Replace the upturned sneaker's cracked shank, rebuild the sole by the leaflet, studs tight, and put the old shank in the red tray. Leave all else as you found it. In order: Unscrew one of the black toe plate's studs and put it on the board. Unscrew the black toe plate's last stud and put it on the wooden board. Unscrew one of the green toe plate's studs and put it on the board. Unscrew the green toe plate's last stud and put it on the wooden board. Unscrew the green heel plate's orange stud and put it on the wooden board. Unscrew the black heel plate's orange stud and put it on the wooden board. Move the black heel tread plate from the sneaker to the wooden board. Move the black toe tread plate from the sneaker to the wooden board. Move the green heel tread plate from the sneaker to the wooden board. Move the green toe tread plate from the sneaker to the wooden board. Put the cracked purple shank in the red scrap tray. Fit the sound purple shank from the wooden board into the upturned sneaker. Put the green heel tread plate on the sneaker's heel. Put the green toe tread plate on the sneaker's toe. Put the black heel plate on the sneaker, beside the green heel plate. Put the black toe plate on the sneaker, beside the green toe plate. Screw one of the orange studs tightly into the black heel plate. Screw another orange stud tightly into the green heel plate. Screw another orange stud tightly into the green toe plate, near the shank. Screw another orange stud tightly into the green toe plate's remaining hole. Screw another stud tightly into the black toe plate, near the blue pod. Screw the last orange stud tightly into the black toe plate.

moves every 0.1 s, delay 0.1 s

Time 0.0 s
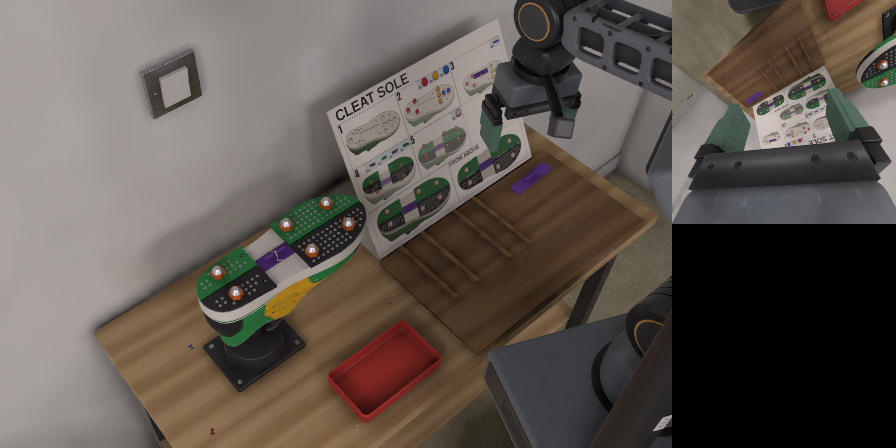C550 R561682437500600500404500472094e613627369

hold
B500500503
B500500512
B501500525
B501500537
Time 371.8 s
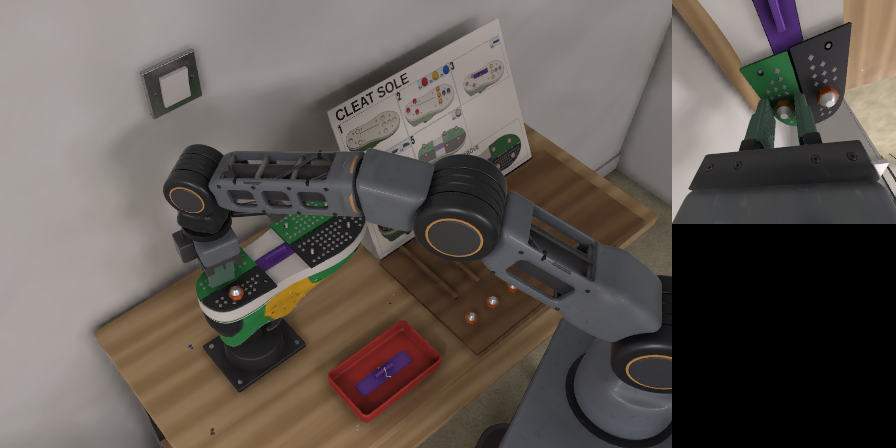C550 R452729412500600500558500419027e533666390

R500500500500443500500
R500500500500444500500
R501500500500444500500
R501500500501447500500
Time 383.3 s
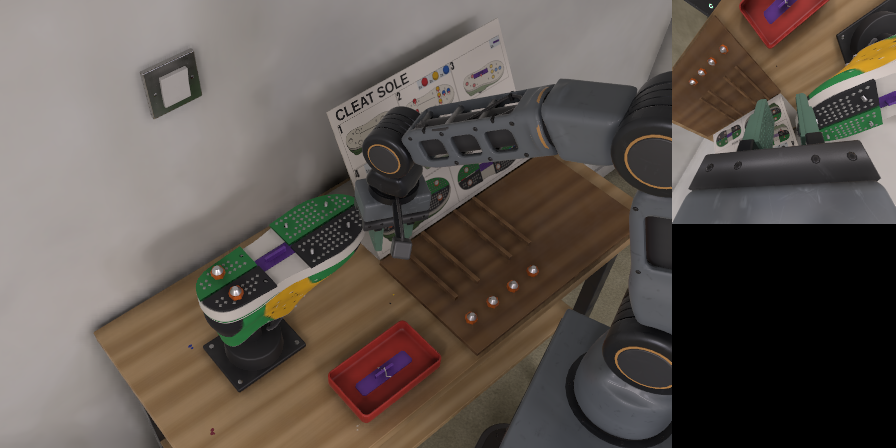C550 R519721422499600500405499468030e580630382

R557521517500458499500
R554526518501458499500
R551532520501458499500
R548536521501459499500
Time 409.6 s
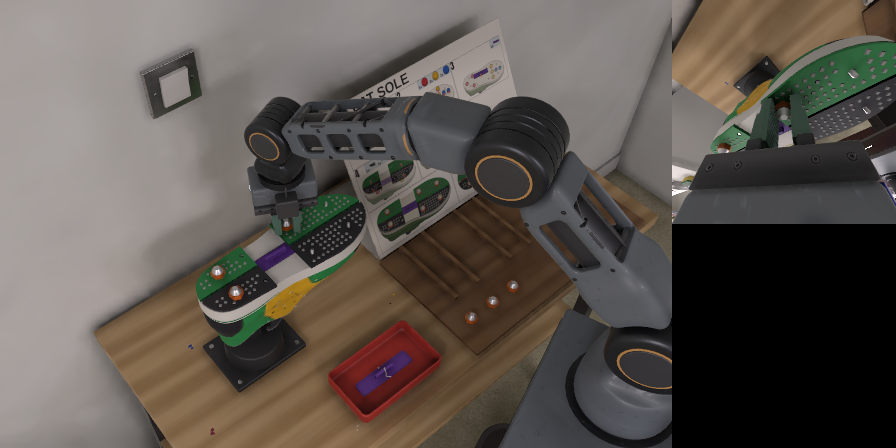C550 R477729435500600500598500520018e548651398

R500500500500555500500
R500500500500556500500
R500500500500557500500
R500500500500557500500
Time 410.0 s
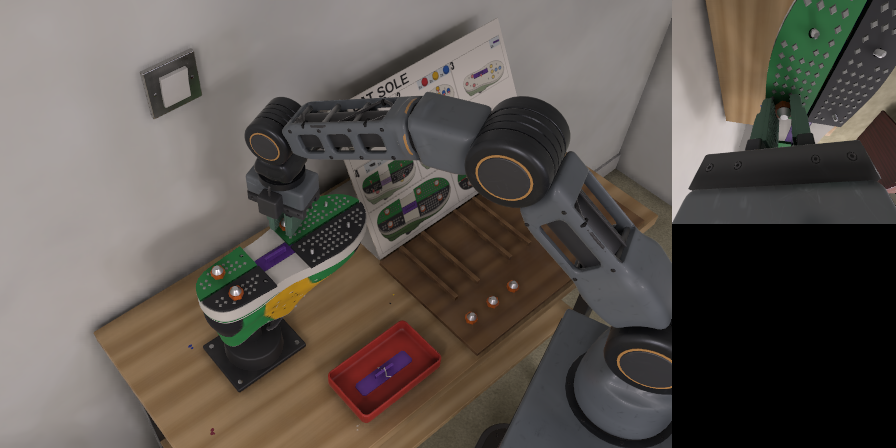C550 R477729435500600500584500445018e548651398

R500500500500556500500
R500500500500557500500
R500500500500557500500
R499500500500557500500
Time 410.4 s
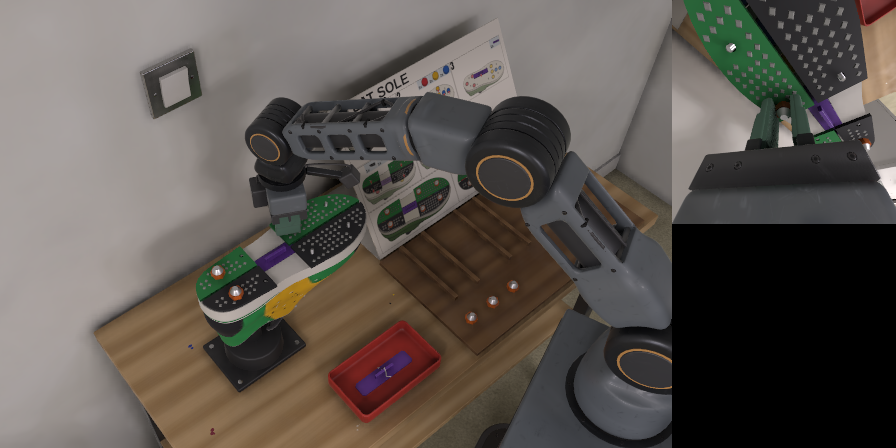C550 R477729435500600500512500401018e548651398

R499500500500556500500
R499500500499557500500
R500500500499557500500
R500500501500556500500
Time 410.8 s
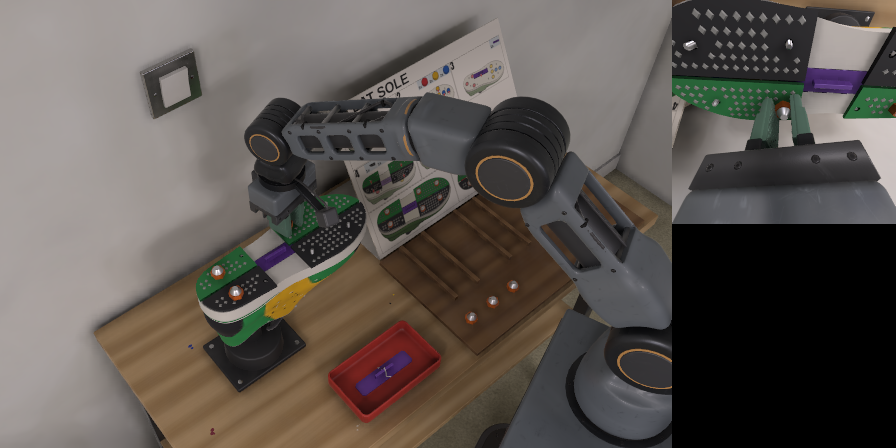C550 R477729435500600500431500427018e548651398

R500500501500556500500
R500500501500557500500
R500500501500557500500
R500500501500557500500
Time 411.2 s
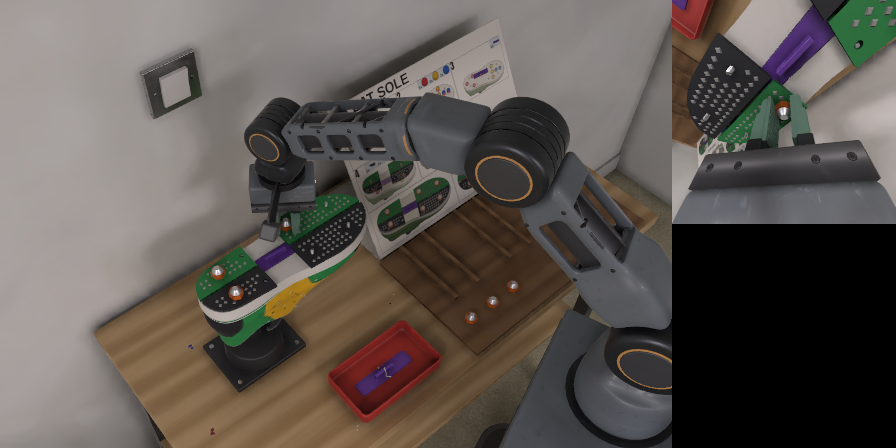C550 R477729435500600500400500505018e548651398

R500500500500557501500
R500500500500556501500
R500500500500556500500
R500500500500557500500
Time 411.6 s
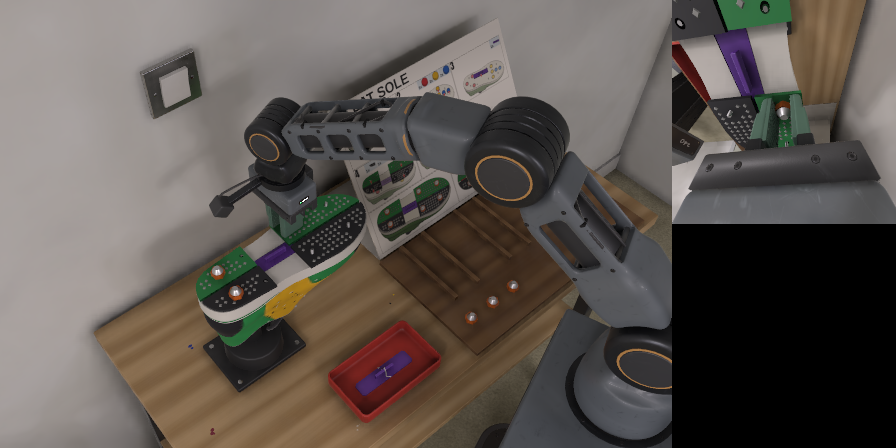C550 R477729435500600500440500580018e548651398

R500500500500557500500
R500500500500552500510
R500500500500533500509
hold
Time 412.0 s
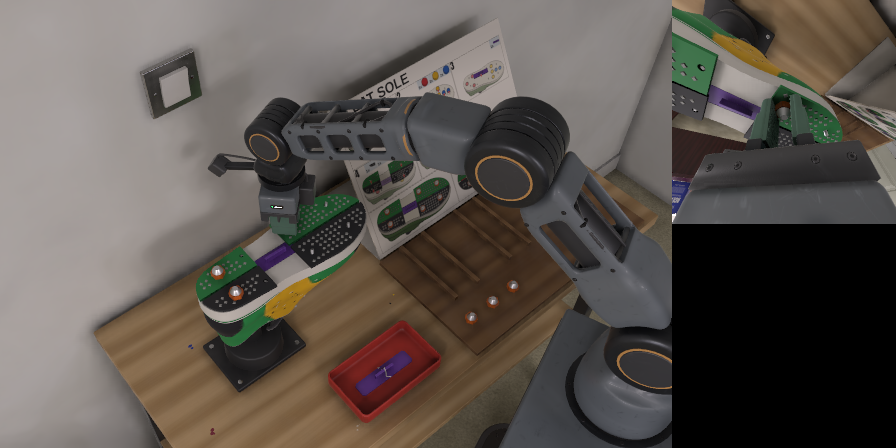C550 R477729435500600500520500598018e548651398

hold
hold
hold
R500500500500496500500
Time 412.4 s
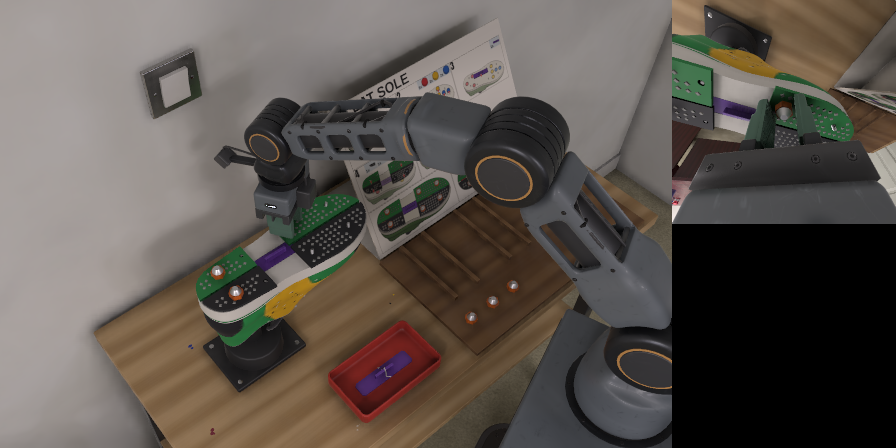C550 R477729435500600500530500595027e548651398

R500500500500477500500
R500500500500456500500
R500500500500447500500
R500500501500446500500
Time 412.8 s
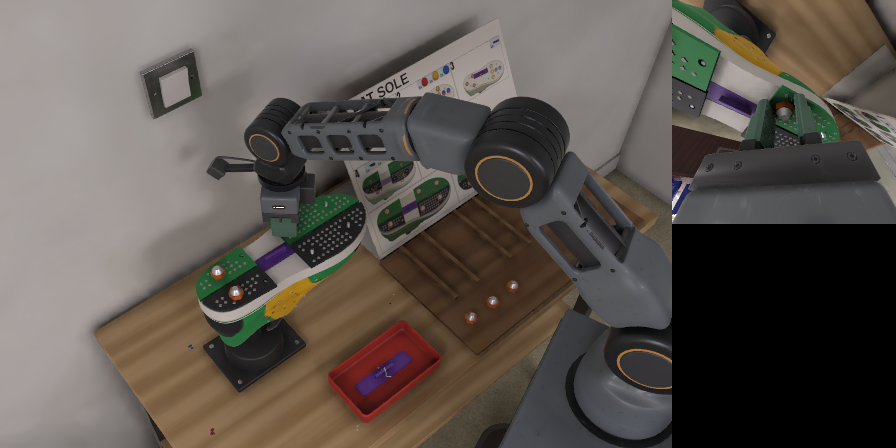C550 R477729435500600500495500600027e548651398

R500500501500446500500
R500500500500446500500
R500500500500445500500
R500500500500445500500
